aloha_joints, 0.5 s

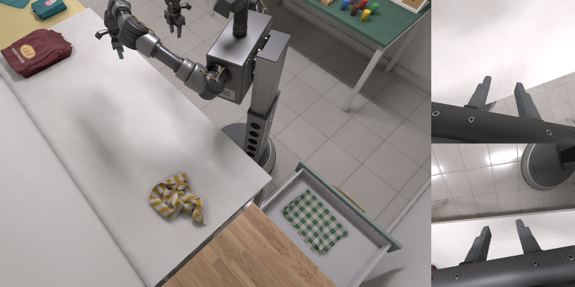R joints 133 11 -112 113 -59 28 121, 454 -65 1121, 9 6 -99, -95 29 -7, 45. L joints 122 7 -126 66 -74 35 -3, 646 180 1111, 9 6 -99, 55 -84 0, 42. Torso joints 732. Base. Camera -347 978 2197, 24 -42 -88, -90 -44 -3
[2.125, 0.128, -2.203, 1.150, -1.295, 0.610, -0.044, 0.39, 2.326, 0.197, -1.948, 1.980, -1.030, 0.490, 2.104, 0.41, 0.732, 0.000, 0.000, 0.000]

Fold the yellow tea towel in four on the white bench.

[2.128, 0.134, -2.200, 1.160, -1.296, 0.606, -0.042, 0.39, 2.327, 0.195, -1.946, 1.980, -1.030, 0.491, 2.106, 0.41, 0.732, 0.000, 0.000, 0.143]
